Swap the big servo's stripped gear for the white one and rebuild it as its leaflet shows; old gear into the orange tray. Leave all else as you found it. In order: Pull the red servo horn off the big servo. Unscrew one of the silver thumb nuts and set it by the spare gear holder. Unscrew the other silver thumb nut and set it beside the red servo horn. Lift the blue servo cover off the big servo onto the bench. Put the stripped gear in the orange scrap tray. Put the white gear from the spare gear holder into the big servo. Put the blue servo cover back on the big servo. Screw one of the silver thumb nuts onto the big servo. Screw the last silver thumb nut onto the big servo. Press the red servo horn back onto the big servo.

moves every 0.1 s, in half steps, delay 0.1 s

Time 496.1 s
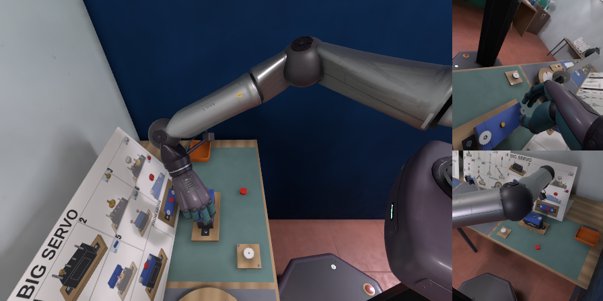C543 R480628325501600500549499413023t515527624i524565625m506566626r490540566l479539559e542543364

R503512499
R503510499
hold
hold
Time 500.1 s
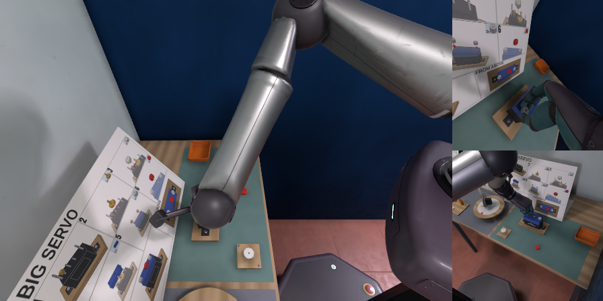C543 R480630325500600501462499592008t514533624i524555625m506557625r490542556l478542551e532517350

R502498501499354502500e580458556
R504498502499354502500t502520493i498493498m500492497r500501500
R504498502499354502500
R502498501499354502500
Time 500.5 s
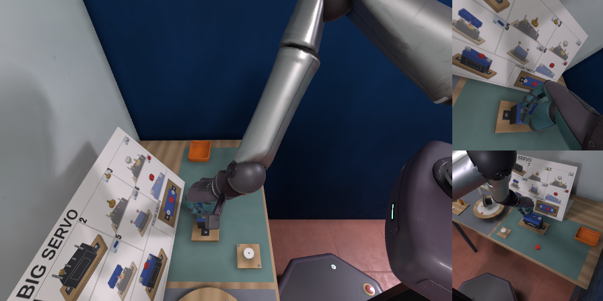C543 R480630325500600500405500531009t514533624i524555625m506557625r490542556l478542551e544509358

R502500501500354500500
R501500503500354500500e521536531
R501500503498354499500
R501500503498354499500e472562505
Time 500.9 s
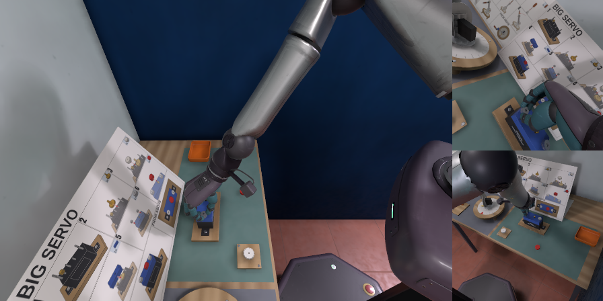C543 R480630325499600501414500448009t514533624i524555625m506557626r490543556l478542551e552509364

R501500503498354499500
R499500502498354499500
R499500502498354499500
R499500502498354499500
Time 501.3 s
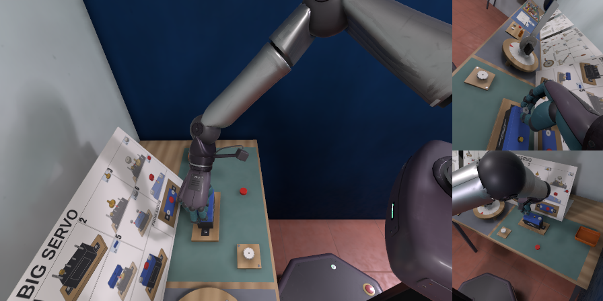C543 R480630325499600500484500401009t514533624i524556626m506557626r490543556l478542551e545519363

R499500502499360497500
R498500499501384498500
R498500499501414498500
R500500500501450498500
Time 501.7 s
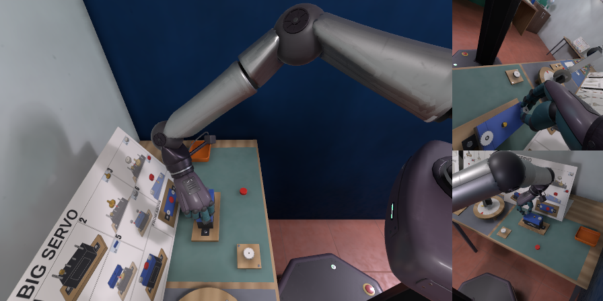C543 R480630326500600499561500421009t515533624i524556626m506558626r490543556l478542551e532528353

hold
hold
hold
hold
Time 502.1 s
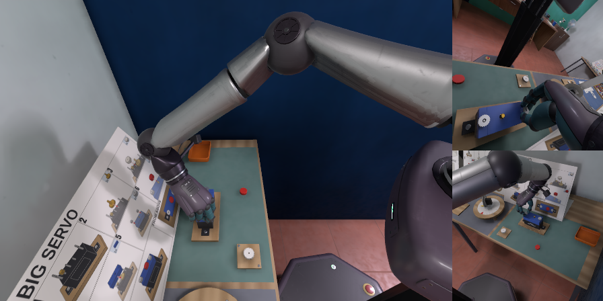C543 R480630326501600500577499436009t515533624i524556626m506558626r490543556l478542551e528529348

Rt501510497i499496498m500495498
R500500500499500502500t500499500i500499500m500499500
Rt500498500i500502500m500502500
Rt500496500i500504500m500504500
Rt500493500i500509499m500508499r500499502l500499501
Rt500495500i500509499m500508499r500497503l501498505
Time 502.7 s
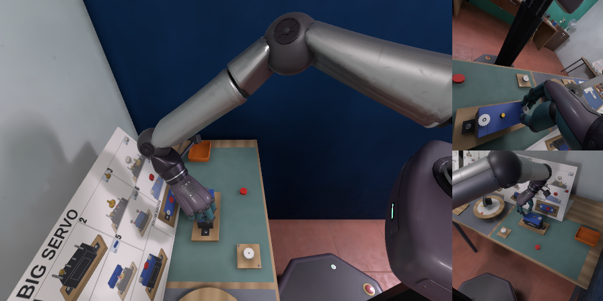C543 R480630326500600499577499436015t515530624i524560626m507561626r490543556l478542551e528529348

Rt500498500i499508499m500505499r500498506l500499504
Ri499502500m500501500l501498504
Ri500499500m500499500r500500503l500499504
Rr500500502l501499504
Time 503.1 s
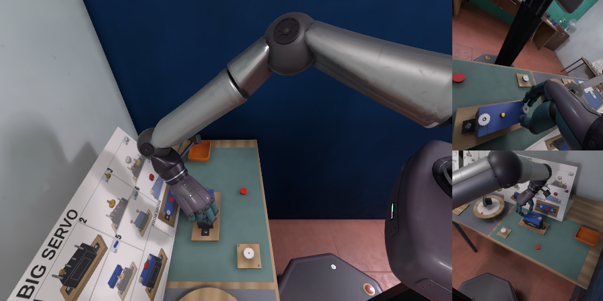C543 R480630326500600499577499436025t515527624i523568625m507567625r490540562l478539556e528529348

R503496499500510500500m500499500r500500502
R503490499500528500500r500500502
R504484500500562500500t500501500r500500502l500500501
R504482502500598500500r500500502
